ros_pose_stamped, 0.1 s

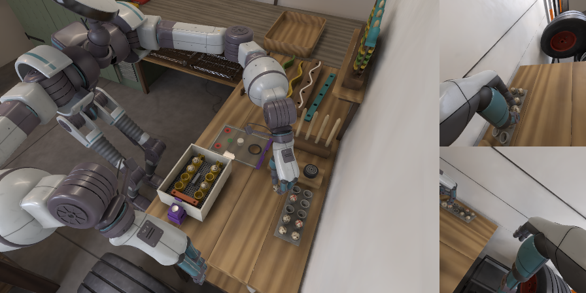R 750 -484 284, -1 0 -100, 100 0 -1, 119, tips 21 -14 152, 30 130 154, 6 130 155. L 900 -111 122, 0 -2 -100, -71 71 -1, 7, tips 21 -38 153, 24 -76 155, 8 -55 82. Base. Camera 930 -586 880, -29 56 -78, 90 44 -2
right_pose: {position: {x: 0.7504, y: -0.4842, z: 0.2836}, orientation: {x: -0.706, y: -0.708, z: 0.004, w: 0.002}}
right_gripper: {position: 0.1190}
right_thumb: {thumb_x: 0.0213, thumb_y: -0.0136, thumb_z: 0.1519}
right_index: {index_x: 0.0299, index_y: 0.1296, index_z: 0.1536}
right_middle: {middle_x: 0.0058, middle_y: 0.1303, middle_z: 0.1545}
left_pose: {position: {x: 0.9002, y: -0.1107, z: 0.1223}, orientation: {x: 0.383, y: -0.924, z: 0.009, w: 0.004}}
left_gripper: {position: 0.0070}
left_thumb: {thumb_x: 0.0215, thumb_y: -0.0377, thumb_z: 0.1535}
left_index: {index_x: 0.0240, index_y: -0.0758, index_z: 0.1551}
left_middle: {middle_x: 0.0085, middle_y: -0.0545, middle_z: 0.0815}
base: {forward: 0.0000, left: 0.0000, turn_left: 0.000}

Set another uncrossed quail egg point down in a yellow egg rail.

right_pose: {position: {x: 0.7505, y: -0.4843, z: 0.2836}, orientation: {x: -0.707, y: -0.708, z: 0.004, w: 0.001}}
right_thumb: {thumb_x: 0.0212, thumb_y: -0.0135, thumb_z: 0.1519}
right_index: {index_x: 0.0300, index_y: 0.1295, index_z: 0.1536}
right_middle: {middle_x: 0.0057, middle_y: 0.1302, middle_z: 0.1545}
left_pose: {position: {x: 0.8458, y: -0.1208, z: 0.1333}, orientation: {x: 0.379, y: -0.925, z: 0.005, w: 0.009}}
left_gripper: {position: 0.0000}
left_thumb: {thumb_x: 0.0224, thumb_y: -0.0439, thumb_z: 0.1522}
left_index: {index_x: 0.0245, index_y: -0.0700, index_z: 0.1529}
left_middle: {middle_x: 0.0084, middle_y: -0.0545, middle_z: 0.0814}
base: {forward: -0.0001, left: -0.0001, turn_left: 0.000}
